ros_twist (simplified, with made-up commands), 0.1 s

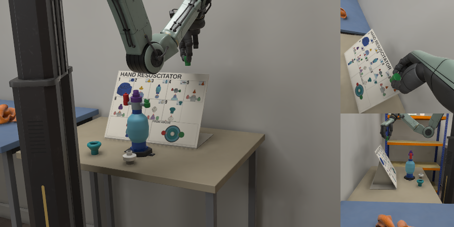R 324 452 1107, 0 1 -100, -16 99 1, 18, tips 20 39 148, 31 76 150, 8 76 150, -13 52 67. Base. Camera 247 -1263 1328, 0 97 -25, 100 -1 -4

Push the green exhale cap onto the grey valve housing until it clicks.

twist: {linear: {x: -0.113, y: -0.095, z: -0.042}, angular: {x: 0.00, y: 0.03, z: -0.78}}
gripper: {position: 0.003}
thumb: {thumb_x: 0.000, thumb_y: 0.000, thumb_z: 0.000}
index: {index_x: 0.000, index_y: 0.000, index_z: 0.000}
middle: {middle_x: 0.000, middle_y: 0.000, middle_z: 0.000}
ring: {ring_x: 0.000, ring_y: 0.000, ring_z: 0.000}
cmd_vel: {linear: {x: 0.000, y: 0.000}, angular: {z: 0.00}}
